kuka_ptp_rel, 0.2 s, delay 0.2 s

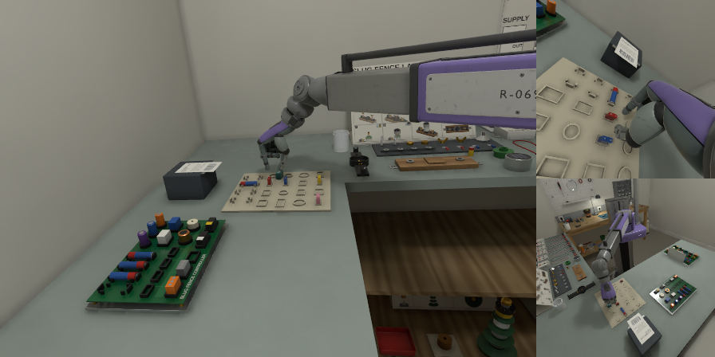R joints 35 87 190 24 -57 -41, 712 -368 59, 0 1 -100, 100 -2 0, 8, tips 15 29 122, 15 66 123, 6 36 87, -8 31 78, -18 32 70. Torso joints 649. Base. Camera 380 432 376, 37 -85 -38, -93 -36 -10

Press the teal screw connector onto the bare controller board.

PTP_REL {A1 0.53, A2 -0.09, A3 4.5, A4 0.30, A5 -0.14, A6 -0.62}
GRIP(7.3)
